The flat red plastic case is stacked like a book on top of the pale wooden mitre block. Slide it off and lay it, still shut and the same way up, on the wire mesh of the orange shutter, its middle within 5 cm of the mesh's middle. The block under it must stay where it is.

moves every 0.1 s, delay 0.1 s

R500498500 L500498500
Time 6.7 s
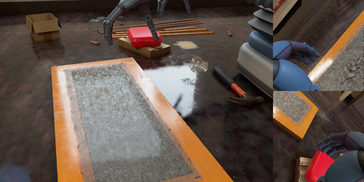C529 R548566570500600500401500484116t515473639i523611642m506611642r489611637e671496644 L499556440500600500599500516116t515527639i523389642m506389642r489389637e635524397

R499499502500501500500 L501499504501499500500
R498499504499504499500 L503500513503497499500
R496500508497508497500 L505502525506493498500e496501511
R492501512496511495500 L507503538508490497500e488496501
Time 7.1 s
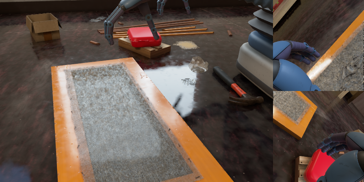C529 R547566572503600497400503492116t515473639i523611642m506611642r489611637e671497643 L501557448502600506597497523116t515527639i523389642m506389642r489388637e635525400

R490501515495513495500 L508504545509488497500e486496503
R489501517494514494500 L508505549511487496500e485496505
R488500518494515494500 L508503551512487496500e482494503
R486499518495516494500 L508502549511487496500e481493504
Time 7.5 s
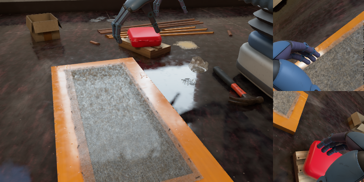C529 R543567578510599488401511510116t515473639i523611642m506611642r489612637e670500640 L504560467504598520592488537116t515527639i523389642m506389642r489388637e628523401

R486500520495516494500 L509503550511487496500e490500520
R486500521494516494500 L509504550512487496500e500507537
R485499521494516494500 L508503551512486497500e506510545
R485499521494516493500 L508503550512486497500e500505535
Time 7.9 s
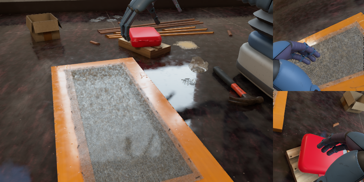C529 R537568586515596476408522531116t515473639i523611642m506611642r489612637e666504636 L507561489504593537582476552116t515527639i523389642m506389642r489388637e627524413

R484499521494516493500 L508503549512487496500e496502529
R484499522495516494500 L507501548511487496500e500502534
R484500523495516494500 L508503548511486496500e507504542
R483499523494516494500 L508503548512486496500e502501533
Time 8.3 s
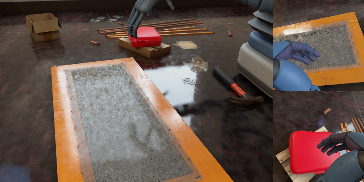C529 R530569595517592464420534549116t515473639i523611642m506611642r489612637e661507632 L510563511500585552569462562116t515527639i523389642m506389642r489388637e628526428

R482499524494516494500 L508504548512486496500e491497516
R483500524495516493500 L507503547511486497500e482493505
R483501524495515493500 L508504546511487496500e479491503
R482501525495515494500 L507503546512487496500e478490503
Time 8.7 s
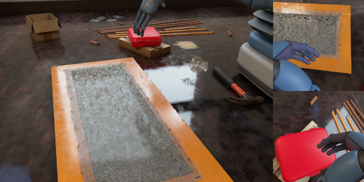C529 R523569604516586452438547563116t515473639i523611642m506611642r489612637e652510629 L512565532493576565553448567116t515527639i523389642m506389642r489388637e622524432

R482502525495516494500 L507505545512486496500e478489505
R482502525495516494500 L507506545512486496500e478489507
R483503525495515494500 L507506544512486496500e478488509
R484505525495515494500 L508507543512487496500e479488512
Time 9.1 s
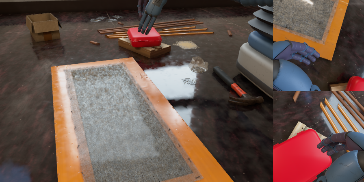C529 R515571614512580442458557570116t515473639i523611642m506611642r489612637e643511626 L515568552482564575536434566116t515527639i523389642m506389642r489388637e613519435

R484506524495515495500 L507508543512487496500e479487514
R484507523495514495500 L507509543512486496500e479486518
R485509521495513495500 L507511539511487496500e481486520
R486509518496512495500 L506511536510488497500e485487521
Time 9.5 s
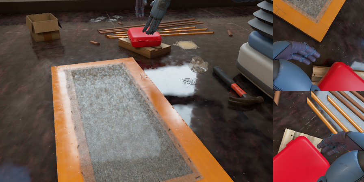C529 R507575625505574432480567572116t515473639i523611642m506611642r489612637e633511624 L517573572468551580517420558116t515527639i523389642m506389642r489388637e605514441

R490509514497511496500 L504510529508490497500e487489520
R493507510498508497500 L504508522506493497500e489491516
R496504505499505498500 L501504512504496499500e492493510
L500500505502498500500e497496506
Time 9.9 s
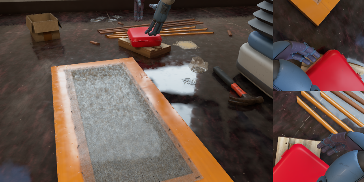C529 R504579628501571430491570571116t515473639i523611642m506611642r489612637e627511622 L517576580462545580510415552116t515527639i523389642m506389642r489388637e600510447

L501498501
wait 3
R500497500
R500496501 L500496500
R500495501
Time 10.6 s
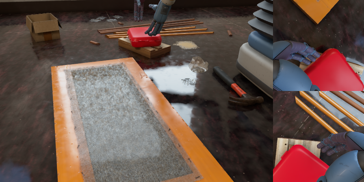C529 R504578628501571430491570571116t515473639i523611642m506611642r489612637e627511622 L517576580462545580510415552116t515527639i523389642m506389642r489388637e600510447

hold
L501497499
hold
R501499499 L501498500
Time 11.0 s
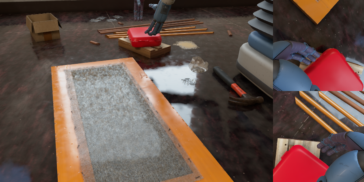C529 R504578628501571430491570571116t515473639i523611642m506611642r489612637e627511622 L517575580462545580510415552116t515527639i523389642m506389642r489388637e600510447

R502503499 L501503500
R503510499 L502510499500501500500
R504519499500501500500 L502519498e503501506
R504526498 L502526499500501500500e503500510
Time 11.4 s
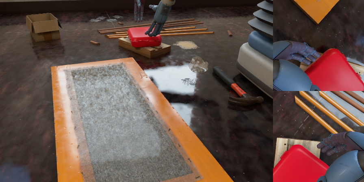C529 R504582628501571430491570571116t515473639i523611642m506611642r489612637e627512621 L518579580462545581510415552116t515527639i523389642m506389642r489388637e601510448

R504528494500501501500 L501528503e504499517
R503525490 L500526508e504498523
R503516486 L499516513e502495526
R502505484 L498505516500500500500
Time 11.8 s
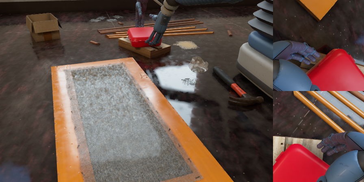C529 R506594624499571430491570571116t515473639i523611642m506611642r489612637e627514617 L518591583463545581510415552116t515527639i523389642m506389642r489388637e602510455

R502498485 L497498514
R503498488 L499498511
R502498492 L500498507
Rm500496501
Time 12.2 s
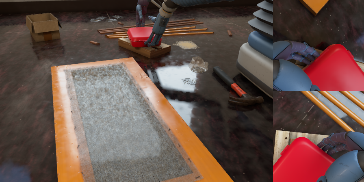C529 R506594620499572431491569572116t515473639i523614641m507615641r490614637e629515615 L517592587463546581510416553116t515527639i523388642m507385641r490388637e602508461

Ri499496501m499494501r500497501 L500497504m499505502
Ri499495502m499493502r500496501 Li499502501m499506502
R501499496i499494502m499492502r500495501 L500497503i499503501
R500500491m499491502 L499497498m499507502
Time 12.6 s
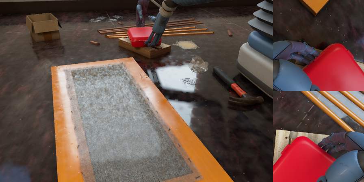C529 R506594620499573431491568572116t515473639i523614641m506615641r490614637e629516615 L517592587463547580510416554116t515527639i523387642m506385641r490388637e602508461

R499500484i499493501m499491502r500495501 L498498491m499508502r500501500
R497499474m499491502r500495501 L496498482i500504501m499509502e498504482
R495499465i500493501m499490502 L494497474r500501501e497505474
R493499455r500495502 L492497464m499509502r500501501e498506465
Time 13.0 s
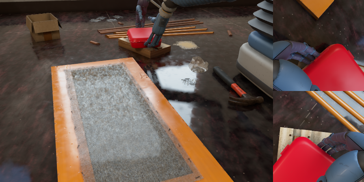C529 R505594614499573431491568573116t515473639i523612642m506613642r490612637e629518612 L516592580463548580510417554116t515527639i523389642m506386642r490388637e601510453

R491498448i500494502 L492497457e499506459
R491498443m499490502 L491496453m500510502r500501500e500505456
R491497441 L490495452503500500500e502505457
R491494444i499494502m500490502 L491492455m500511502e513511464
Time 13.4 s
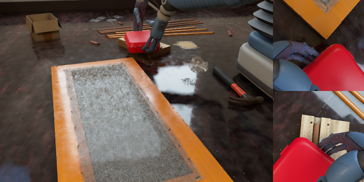C529 R502594594499573432491568573116t515473639i523611642m506612642r490611638e627521603 L512592560463548579509417555116t515527639i523389642m506386642r490388638e601512434

R491491448497499499500 L492488459502500501500m499512502e525517474
R493490457r499497500 L494488468e522513481
R495490467m499490501 L495489478i500504501m499513501
R497493479i500495501 L496491490
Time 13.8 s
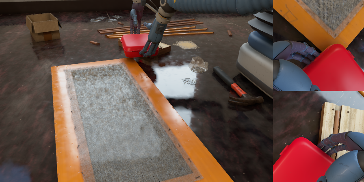C529 R498591576500573431490568572116t515473639i523611643m506612642r489611638e625523596 L509589542462549579509417556116t515527639i523388642m506386642r490388637e608516423

Lm500514501
Lm500514502
Rm500490501r500498500
Ri500495500 Li499504501m500514502
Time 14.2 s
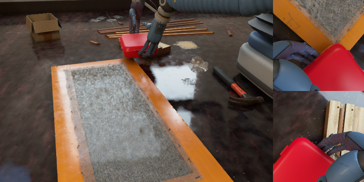C529 R498590574500573431490568572116t515473639i523611643m506612642r489611637e624524595 L509588540462549579509417556116t515527639i523389642m506387641r490389638e608516422

Lm499515502
R501499492r500499501 L500496503
R500498485m499489501 L499495496503500500500
R497496475 L497494486502500500500i500504501m500516502
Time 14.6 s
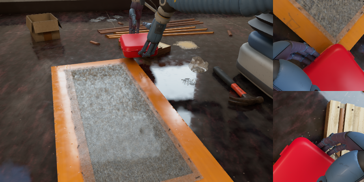C529 R497590572500572431490569572116t515473639i523611642m506612642r489612637e624524594 L508588539462549578508418556116t515527639i523389642m506387642r490389638e609516420

R494495462498499500500i499495502 L494492474502499501500e502499479
R492494451m499489502 L492491464502499501500r500499500e502497471
R491494442497498500500 L491492455501499500500e503496466
R489493439 L490492452501499500500i500502501m500516502e503495465
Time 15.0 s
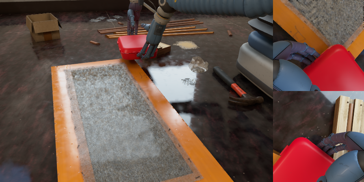C529 R494588556501573431489568572116t515473639i523611642m506612642r489611638e620525586 L506586522461551576507419558116t515527639i523390642m506389642r490388638e610515408

R490495437497499499500 L490492451501499501500e508498467
R489495437497499499500 L490492450501499501500e516503474
R490495437e480499472 L490494450501499501500
R489495437497499500500i500495501r501499500e478495482 L489495450502499500500
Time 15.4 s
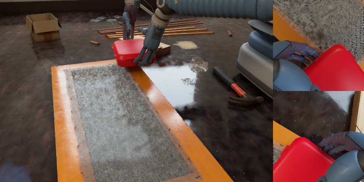C529 R490587535503572431488569571116t515473639i523611642m506612642r489612638e613526574 L502585502459554574505421561116t515527639i523390643m506388642r490388638e614515395

R490497437497498500500m500488502e476493484 L488495450502499500500i499502500
R490497437e473492485 L489496450501499501500
R490498437e470490488 L490496450501499501500m499516502
R490499437497499499500m499487502r500498500e468488486 L490497449i500501500
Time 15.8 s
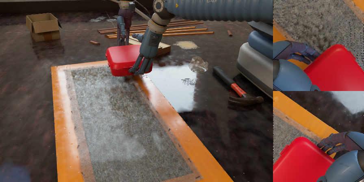C529 R485586508504572431487569571116t515473639i523611642m506612642r490612637e603522570 L498585476457556571503422563116t515527639i523390642m506389642r490388638e616510381

R490499437e468487481 L489497449502500501500
R491499437e472489471 L489498449502500501500
R491501438r499499501e477491460 L489499450502499501500
R491502438i499495501e479490453 L488501450
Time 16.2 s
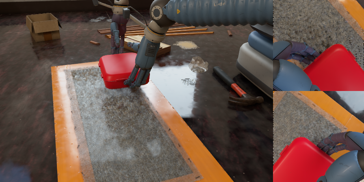C529 R481587487505572430486569571116t515473639i523611642m506611642r490611637e591518560 L494586455457557570502423564116t515527639i523389642m506389642r490388638e619505369

R491503439e480488452 L489503451502500501500
R492505442498499500500 L490504454i500501501
R494508449m499487501 L491507460
R494509457r500499500 L492508468
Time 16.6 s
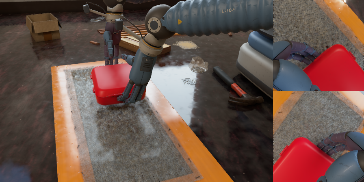C529 R477590465506572431485569571116t515473639i523610642m506611642r489611638e584513543 L490588433456557570502423564116t515527639i523389642m506388642r490388638e620501362

R496511465i499496501 L493510477
R498512474 L495511486m500516501
R500512483e490491485 L497510496
R501508490e492493493 L498507502
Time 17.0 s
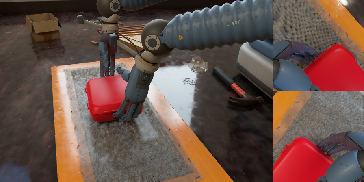C529 R475596453506572431485569571116t515473639i523611642m506611642r489611638e579508533 L488595421456557570502423564116t515527639i523389642m506388642r490388638e620501361

R501503494i500496501e495495495 L499503506m500517501
hold
R502498495i500497501m499488502
L499497507
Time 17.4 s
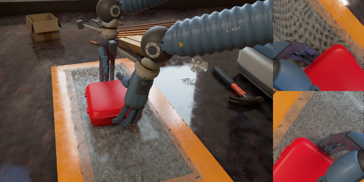C529 R475598453505572431485569571116t515473639i523610642m506611642r489611638e578508533 L488596421456557569502423564116t515527639i523389643m506389642r490388638e620501362

L499497506i500502500m500516502
R501498500 L500496502
R499498505 L502496496
R497497511r500500499 L503496491i500500499
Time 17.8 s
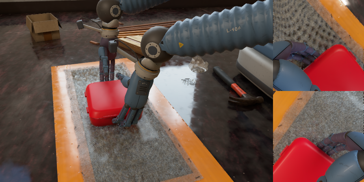C529 R475598454505572430485569570116t515473639i523608643m505608643r489611638e578508534 L488596420456557570502423564116t515527639i523391642m506396643r490388638e620501361

R497494514i500501500m500491501r500501500 L504494487i500499500m499508501e502496493
R498482516i500503499m500496500 L505482486501500500500i500498500m499501500e505492486
R500468515m501507499 L506468487m500495499e508489480
R504458511m501510498 L508457493m500488499e510488478
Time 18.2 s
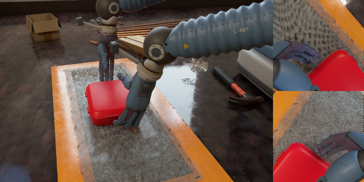C529 R474591460505571430486570570116t515473639i523610642m505601643r489612638e580510541 L490589415456556571502422563116t515527639i523389642m505402644r490388638e623498355

R509454506m501510499 L510452499m501488499e510487478
R512453504499500500500 L512452503e510487480
R514457504 L514457504e510489482
R513467504 L514466504e509492486
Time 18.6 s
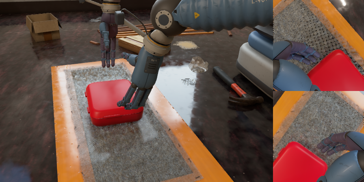C529 R478572462505571429486571569116t515473639i523611642m506611642r489612638e584514549 L495571415456556570502422563116t515527639i523389642m506390643r490388638e628492345

R512476503 L512476503e507494490
R508486502 L507486502
hold
hold
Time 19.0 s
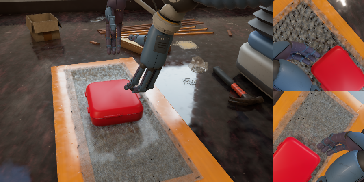C529 R482566463505570429486571569116t515473639i523611642m506611642r489612638e586515551 L498564416456556571502422563116t515527639i523389642m506390643r490388638e631490342

hold
hold
hold
hold
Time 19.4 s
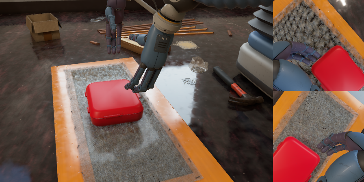C529 R482566463505570429486571569116t515473639i523611642m506611642r489612638e586515551 L498565416456555571502422562116t515527639i523389642m506390643r490388638e631490342

hold
hold
hold
hold
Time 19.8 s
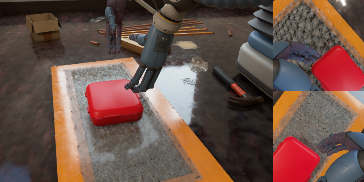C529 R481566463505570429486571569116t515473639i523611642m506611642r489612638e586515551 L498565416456555571502422562116t515527639i523389642m506390643r490388638e631490342

hold
hold
hold
hold
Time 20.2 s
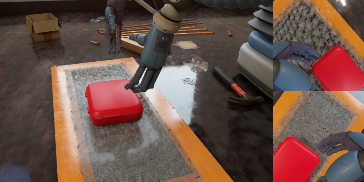C529 R481566463505570429486571569116t515473639i523611642m506611642r489612638e586515551 L498565416456555571502422562116t515527639i523389642m506390643r490388638e631490342

done
